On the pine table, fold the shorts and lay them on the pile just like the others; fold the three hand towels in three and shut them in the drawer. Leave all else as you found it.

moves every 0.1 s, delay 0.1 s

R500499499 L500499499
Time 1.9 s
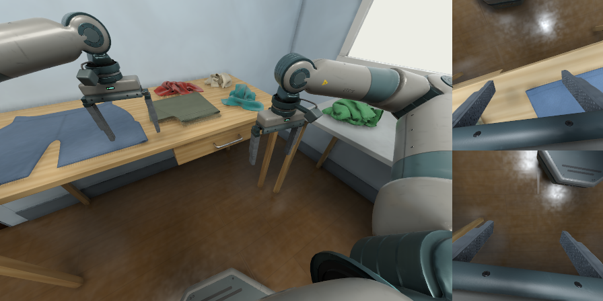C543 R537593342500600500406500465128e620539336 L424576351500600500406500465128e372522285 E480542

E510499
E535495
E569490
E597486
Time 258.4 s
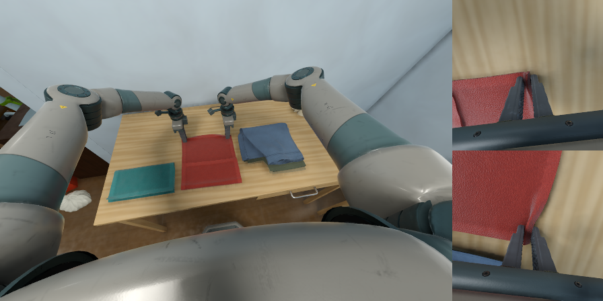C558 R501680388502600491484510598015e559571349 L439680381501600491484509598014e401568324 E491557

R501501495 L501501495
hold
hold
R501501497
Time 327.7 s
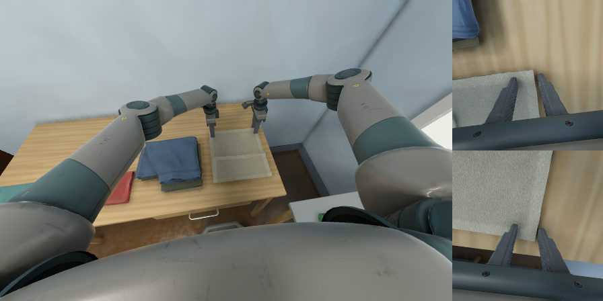C558 R543680401500600496486504599039e588569345 L478680394500600496487504599039e436583327 E491557

R500501494 L500500495
R500501494499500500496 L500500495499500499494
R500501494 L500500494
R500501494498500499495 L500500494498500499496
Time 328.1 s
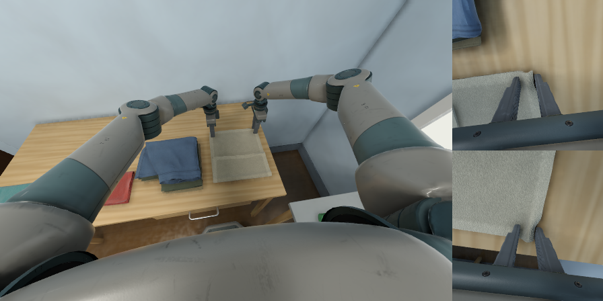C558 R543680400500600495487505599028e589569345 L479680392500600495487505599028e436583327 E491557

R500501494 L500500494
R500501494498500499496 L500500495498500500496
R500501494497500500500 L500500494498500500500
R500501494497500500495 L500500494497500500495
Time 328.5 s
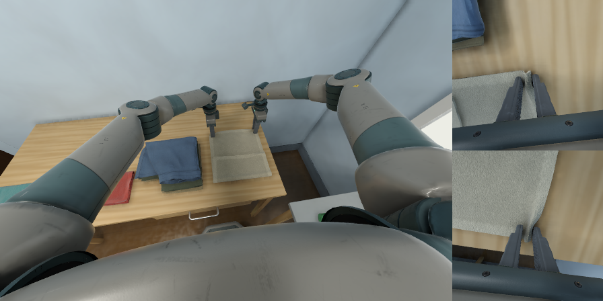C558 R543680399501600493487507599019e588570345 L479680391501600493487507599019e436583327 E491557

R501501494 L500500494
R501501494498500499493 L500500495498500499493
R501501494499500499493 L499500495499500499493
R500501494 L499500495
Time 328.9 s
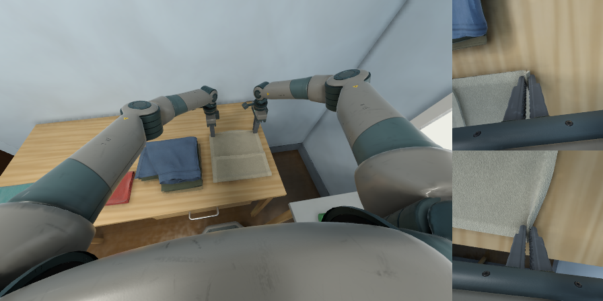C558 R543680398501600491487509599007e588570345 L479680390501600491487509599006e437583327 E491557

hold
hold
hold
hold
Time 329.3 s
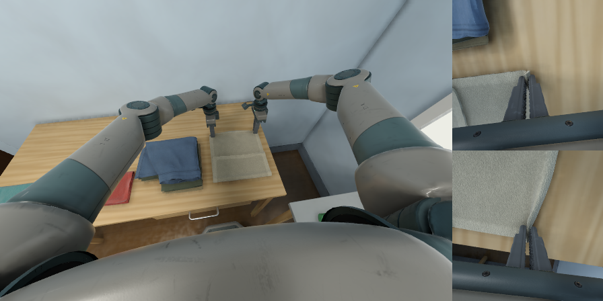C558 R543680397501600490487510599007e588570345 L479680390502600490487510599006e436583327 E491557

R500493496501500500500 L500492495501500501500
R500485494502500501500 L500484492502500501500
R501478491503500501500 L500477488503500501500
R501473489504500501500 L500473485504500500500
R501471486504500500500e518477497 L501471483504500500500
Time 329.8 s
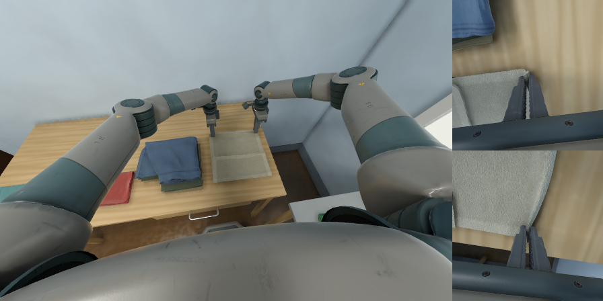C558 R543677395501600492487508599006e591567344 L479677388501600492487508599006e431581327 E491557

R501471484504500500500e519476496 L501471481504500500500e472480501
R502471481505500500500 L502471479505500500500e474477502
R502471478506500501500 L502470477506500501500e473478500
R503470474507500501500 L503470472507500501500e473479499
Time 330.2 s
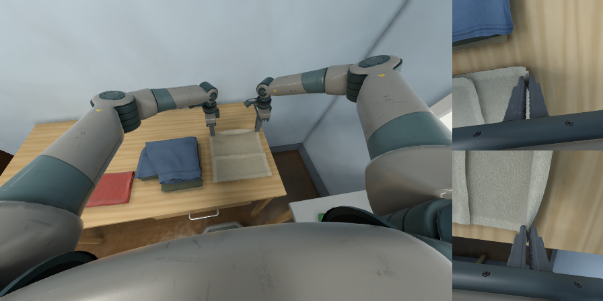C558 R544669391501600497487503599006e599559343 L480668383500600497487503599006e421574328 E491557

R503470470507500501500 L503470469507500501500e474480498
R504471467507500501500 L503472467507500501500
R503474466507500501500 L503476466507500500500
R503480465507500501500 L503480466507500500500
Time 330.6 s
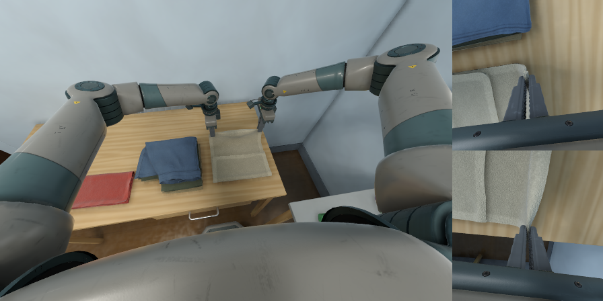C558 R545660383500600505487495599006e608551339 L481659374499600505487495599006e412567328 E491557

R503484466507500501500 L504484466507500500500
R503487466507500501500 L503487466507500501500
R504488466507500501500 L504489466506500501500
R504491465506500501500e519496487 L504491465506500501500
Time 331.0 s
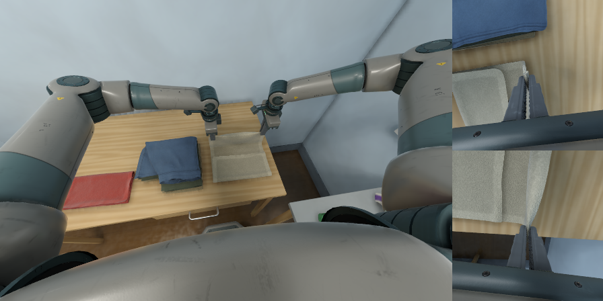C558 R546654373498599513487487598006e617548334 L482654364499599513487487598006e407564327 E491557

R504494465506500501500 L503494465506500501500
R504498464506500501500 L503498464506500501500
R503502462507500501500 L504503463507500501500e502505500
R504507461507500501500 L504507461507500501500e503509500
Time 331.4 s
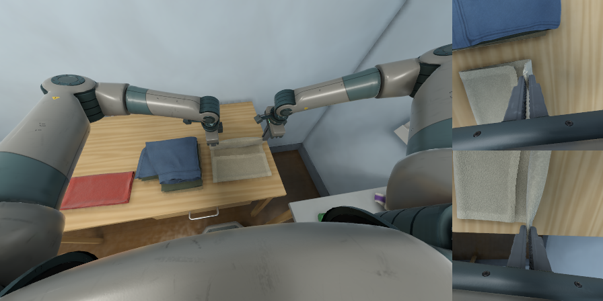C558 R548652363497598520487480597006e623548330 L484652354497598520487480597006e405563326 E491557

R504511461507500501500 L505511461507500501500e507511501
R504514463507500501500 L504514462506500501500
R503516465506500501500 L504515465506500501500
R503516467506500501500 L503516467506500501500
